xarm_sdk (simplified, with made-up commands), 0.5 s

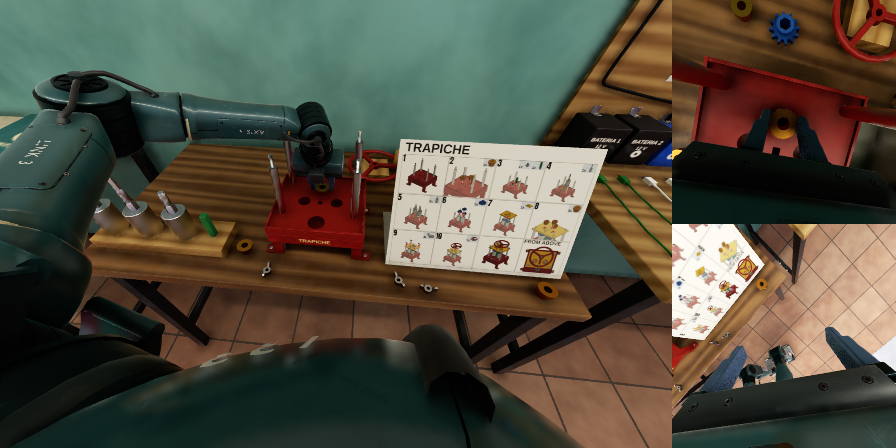R 333 -342 345, 23 -8 -97, -34 -94 0, 110. L 574 231 128, 34 8 -94, 24 -97 1, 37. Base. Head 19 47. Camera 104 26 534, 64 23 -74, 33 -94 0
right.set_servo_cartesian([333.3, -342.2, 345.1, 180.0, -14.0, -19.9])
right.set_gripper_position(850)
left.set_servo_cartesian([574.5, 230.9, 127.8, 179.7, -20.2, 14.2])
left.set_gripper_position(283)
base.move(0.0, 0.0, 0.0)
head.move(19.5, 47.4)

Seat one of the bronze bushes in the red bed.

right.set_servo_cartesian([333.5, -342.0, 345.3, 180.0, -14.0, -19.9])
left.set_servo_cartesian([574.4, 230.7, 118.9, 179.6, -20.2, 14.2])
left.set_gripper_position(383)
